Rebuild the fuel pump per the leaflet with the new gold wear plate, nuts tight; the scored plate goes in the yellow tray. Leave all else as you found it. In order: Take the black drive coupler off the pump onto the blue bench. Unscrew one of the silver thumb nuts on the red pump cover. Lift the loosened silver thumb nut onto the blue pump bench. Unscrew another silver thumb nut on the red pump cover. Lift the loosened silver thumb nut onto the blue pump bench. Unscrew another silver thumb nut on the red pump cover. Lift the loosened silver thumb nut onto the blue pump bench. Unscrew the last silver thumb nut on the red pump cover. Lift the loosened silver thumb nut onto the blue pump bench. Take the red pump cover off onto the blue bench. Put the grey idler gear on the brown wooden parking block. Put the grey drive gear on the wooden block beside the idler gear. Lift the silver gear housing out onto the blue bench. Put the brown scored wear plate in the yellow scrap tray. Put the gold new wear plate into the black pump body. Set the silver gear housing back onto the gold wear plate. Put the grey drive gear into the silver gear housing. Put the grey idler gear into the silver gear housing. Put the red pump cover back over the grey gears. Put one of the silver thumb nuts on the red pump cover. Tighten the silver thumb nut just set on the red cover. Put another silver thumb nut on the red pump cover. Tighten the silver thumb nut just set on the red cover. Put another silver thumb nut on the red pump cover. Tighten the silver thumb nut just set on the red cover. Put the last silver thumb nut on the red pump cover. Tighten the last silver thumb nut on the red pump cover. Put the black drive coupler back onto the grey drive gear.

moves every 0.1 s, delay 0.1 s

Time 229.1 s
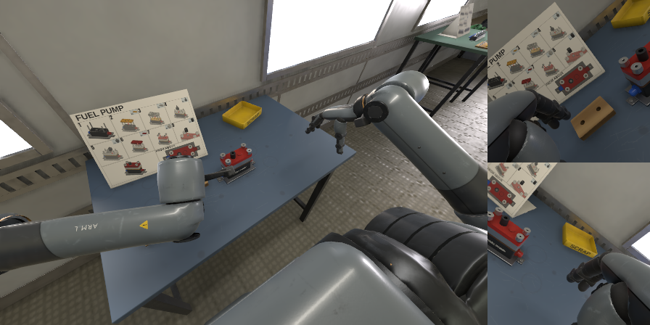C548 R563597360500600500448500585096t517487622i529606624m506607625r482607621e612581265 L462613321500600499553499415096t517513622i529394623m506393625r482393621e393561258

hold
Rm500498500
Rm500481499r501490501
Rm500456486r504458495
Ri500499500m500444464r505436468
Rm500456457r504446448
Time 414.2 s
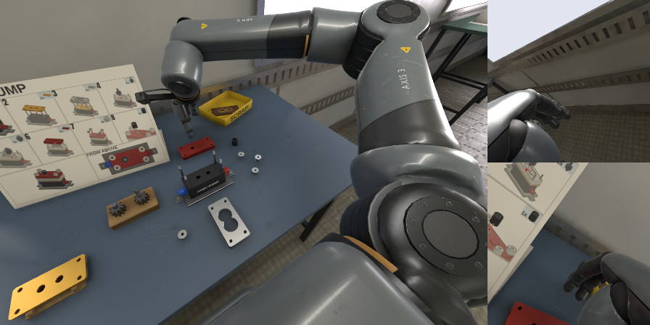C548 R454586362499600500464499593069t517504624i527589625m506590625r487541566e552524334 L343571211500600499598500478096t517513622i529394623m506393625r482393621e409578148

R471495439
R470499440500497500500
R468504441500496500500
R467508443
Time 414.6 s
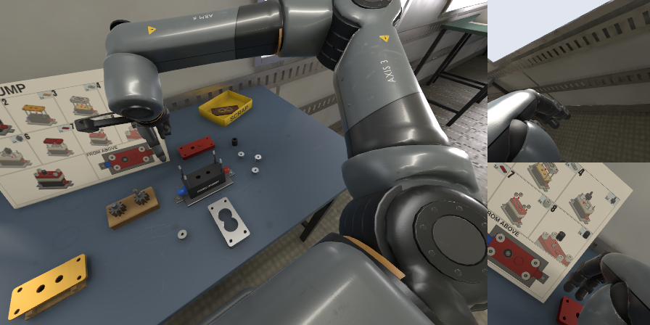C548 R441583335500600500460500592069t517504624i527589625m506590625r487541566e538520334 L343571211500600499598500478096t517513622i529394623m506393625r482393621e409578148

R466512444499497500500
R466515444500496500500
R466517446500497500500e447502480
R465517446500497500500e447502474
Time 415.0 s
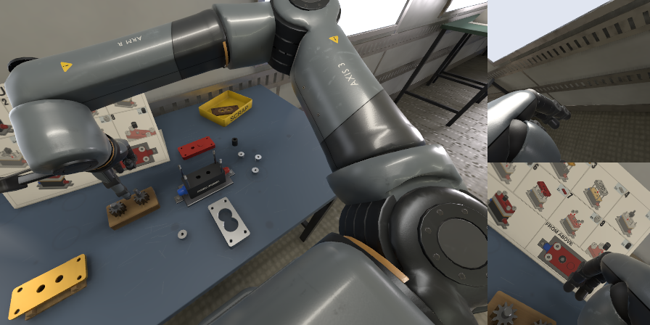C548 R427588311500600500455500589069t517504624i527589625m506590625r487540566e515520329 L343571211500600499598500478096t517513622i529394623m506393625r482393621e410578148

R464518447500497501500e449503468
R464518449500497501500
R465518450500497501500
R468516454499497501500
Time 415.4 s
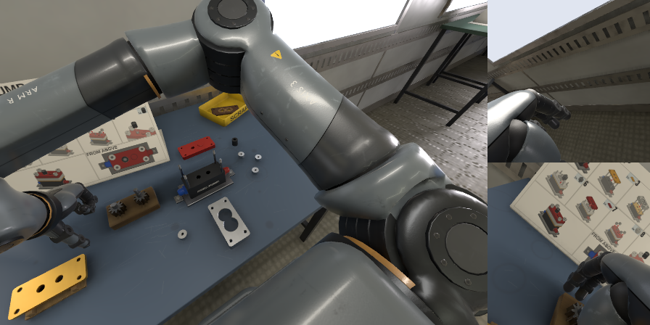C548 R411596288500600500452500588069t517504624i527589625m506590625r487541566e493522316 L343571211500600499598500478096t517513622i529394623m506393625r482393621e410578148

R474514462
R480510472500498501500
R487506482
R492503490
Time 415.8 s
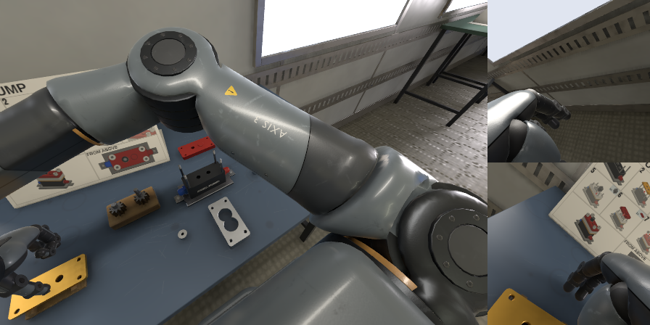C548 R400602271500600500449500586069t517504624i527589625m506590625r487540566e479527303 L343571211500600499598500478096t517513622i529394623m506393625r482393621e410578148

R497501496
hold
hold
hold
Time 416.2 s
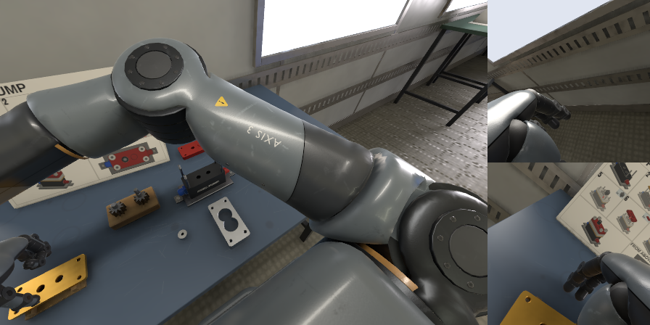C548 R398603268500600500448500586069t517504624i527589625m506590625r487541566e478528300 L343571211500600499598500478096t517513622i529394623m506393625r482393621e410578148

hold
hold
hold
R500499500
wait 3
R505507496500498500500
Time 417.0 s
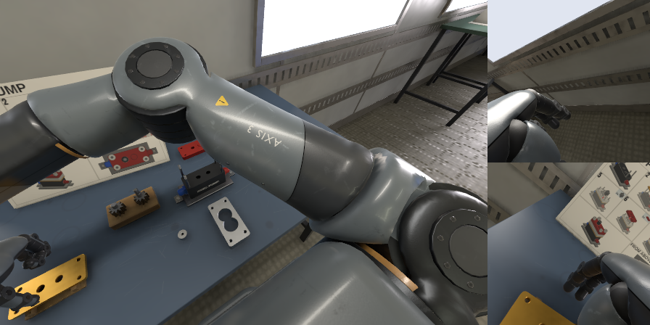C548 R398603268500600500448500586069t517504624i527589625m506590625r487541566e478528300 L343571211500600499598500478096t517513622i529394623m506393625r482393621e409578148

R509513493500497499500
R506517495
R502517498t500502500i500498500m500497500
R500512499t500508500i499492500m500492500
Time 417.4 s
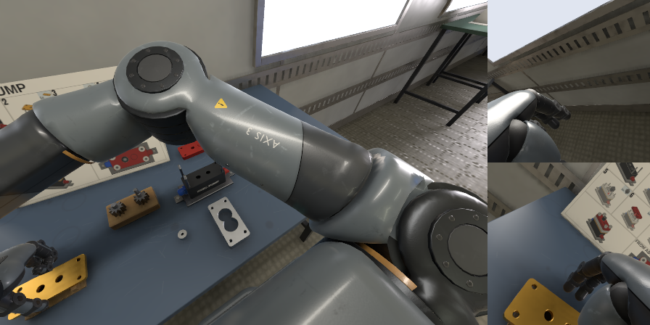C548 R400608266500600500446500584069t517504624i527589625m506590625r487541566e477530300 L343571211500600499598500478096t517513622i529394623m506393625r482393621e409578148

R500506500t500504500i500498500m500496500
Rt500506500i500498500m500498499
Rt501512499i500494500m500494499r500500497
R500500500500499500500t501520498i499489499m500490498
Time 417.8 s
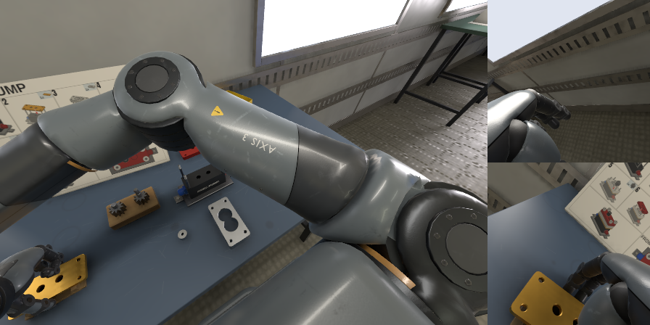C548 R400611266501600500446500584059t517509624i527585625m506585625r487541566e477531300 L343571211500600499598500478096t517513622i529394623m506393625r482393621e409578148

hold
Rt501520497i499489499m500489498r500500497
hold
R501498500r500500497
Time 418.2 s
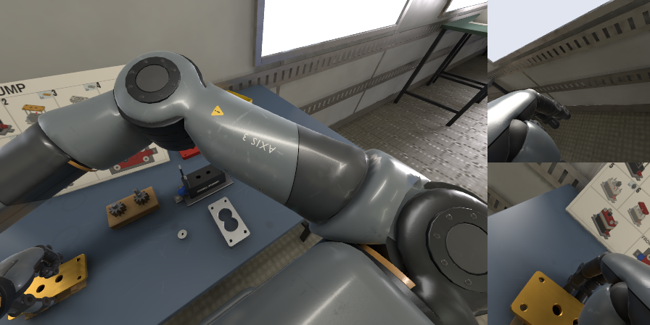C548 R400611266501600500445500584053t517513624i527582625m506582624r487541562e477531300 L343571211500600499598500478096t517513622i529394623m506393625r482393621e409578148

R501491501r500500497
R501483502
R506475506r500501497
R514471512
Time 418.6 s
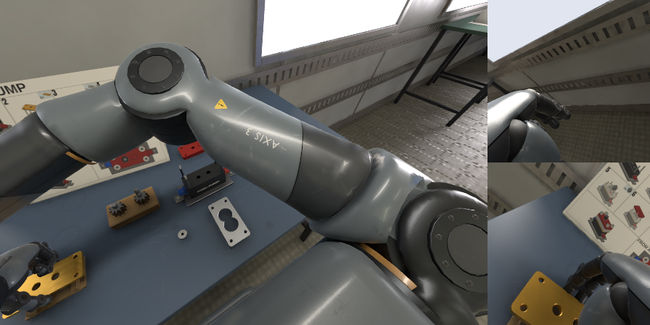C548 R400607266501600500445500584053t516513624i527582625m506582624r487541559e478529300 L343571211500600499598499478096t517513622i529394623m506393625r482393621e410578148

R525473522
R535479532r500501499
R542482538
R545482541
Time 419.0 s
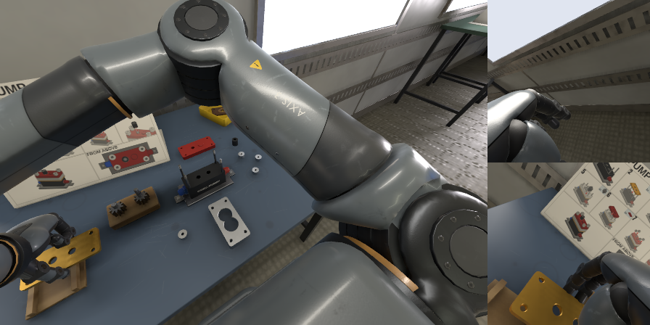C548 R412596277500600500445500584053t516513624i527582625m506582624r487542557e488522311 L343571211500600499598499478096t517513622i529394623m506393625r482393621e410578148

R547482543
R547482543
R547482543
R547482543
